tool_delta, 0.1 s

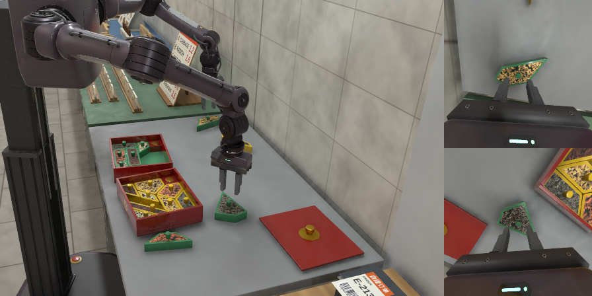R 51 705 1154, 0 100 1, -90 0 44, 35. L -31 704 1824, 0 100 0, -90 0 -43, 36. Base. Camera 795, 2 44 90, 100 -4 0

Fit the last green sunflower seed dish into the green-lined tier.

R499500506 L500500500 B500500500
